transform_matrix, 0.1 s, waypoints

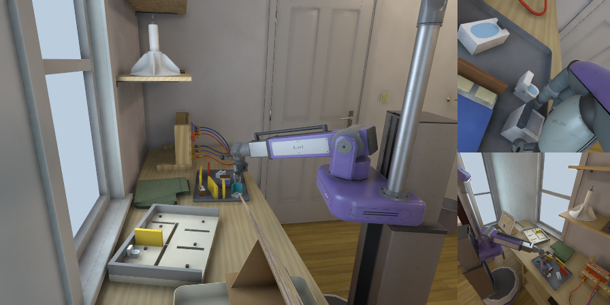R 500 -435 843, -1 0 -100, -8 -100 0, 22, tips 15 19 122, 15 76 123, 7 36 87, -9 32 78, -18 32 70. Base. Camera 424 1068 1471, 8 -95 -30, -100 -9 1
matrix: 0.997 -0.080 -0.007 0.500 -0.080 -0.997 -0.001 -0.435 -0.007 0.002 -1.000 0.843; gripper: 0.022; thumb: 0.015 0.019 0.122; index: 0.015 0.076 0.123; middle: 0.007 0.036 0.087; ring: -0.009 0.032 0.078; little: -0.018 0.032 0.070
base: 0.000 0.000 0.000

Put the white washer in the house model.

matrix: 0.997 -0.072 0.004 0.500 -0.072 -0.997 -0.002 -0.435 0.004 0.002 -1.000 0.843; gripper: 0.018; thumb: 0.015 0.023 0.122; index: 0.015 0.072 0.123; middle: 0.006 0.037 0.086; ring: -0.009 0.031 0.078; little: -0.018 0.032 0.071
